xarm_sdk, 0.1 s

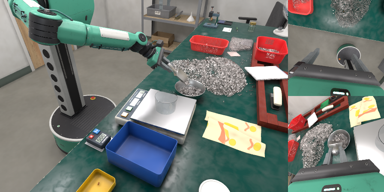R 751 -31 181, 66 39 -64, 22 -92 -33, 22. L 518 405 358, 0 0 -100, 0 -100 0, 110. Camera 1043 -832 648, -38 70 -61, 88 48 0
right.set_servo_cartesian([751.4, -30.8, 181.3, -152.6, -43.9, -6.2])
right.set_gripper_position(166)
left.set_servo_cartesian([518.3, 404.7, 358.4, 180.0, 0.1, 0.0])
left.set_gripper_position(850)

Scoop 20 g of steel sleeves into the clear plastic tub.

right.set_servo_cartesian([743.4, -46.6, 211.7, -155.5, -49.7, -1.0])
right.set_gripper_position(90)
left.set_servo_cartesian([518.2, 404.5, 358.2, 180.0, 0.1, 0.0])
